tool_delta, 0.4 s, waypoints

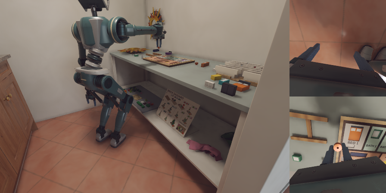R 145 168 1578, 0 100 1, 77 1 -64, 25. L -670 790 1494, -1 100 0, 86 1 -51, 110. Base. Camera 1084, -2 43 90, 100 3 0

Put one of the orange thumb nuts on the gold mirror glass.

R500500499500500500489 L500500500500500500500 B512539568
